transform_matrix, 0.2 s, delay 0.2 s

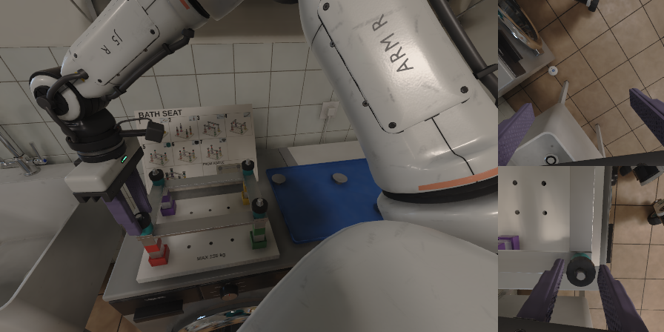R 477 -88 186, 0 1 -100, -73 68 0, 45. L 400 240 286, 0 0 -100, -48 88 0, 128. Base. Head -46 37. Camera 131 -62 521, 56 -57 -60, -72 -70 0
right matrix: -0.681 -0.732 0.001 0.477 -0.732 0.681 0.005 -0.088 -0.005 0.003 -1.000 0.186; gripper: 0.045
left matrix: -0.876 -0.482 -0.001 0.400 -0.482 0.876 -0.002 0.240 0.002 -0.001 -1.000 0.286; gripper: 0.128
base: 0.000 0.000 0.000
head: -0.799 0.648

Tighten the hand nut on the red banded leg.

right matrix: -0.303 -0.953 0.000 0.477 -0.953 0.303 0.005 -0.087 -0.005 0.002 -1.000 0.186; gripper: 0.043
left matrix: -0.876 -0.482 -0.001 0.400 -0.482 0.876 -0.002 0.240 0.002 -0.002 -1.000 0.285
